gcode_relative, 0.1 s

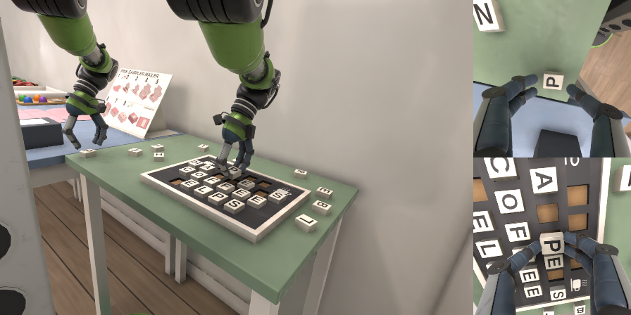R 355 -27 53, 9 11 -99, 99 11 10, 31, tips 0 -24 145, 12 25 146, -12 25 146. L 130 386 47, 2 0 -100, -96 -30 -2, 44, tips 0 31 145, 12 -30 147, -12 -30 147. Base. Camera -89 -453 296, 69 65 -32, 71 -70 9

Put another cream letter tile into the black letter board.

T1 G91 G1 X0.2 Y0.3 Z-0.9 A0.0 B0.0 C0.0 S16.5
T2 G91 G1 X0.2 Y0.2 Z-0.3 A0.0 B0.0 C0.0 S44.5
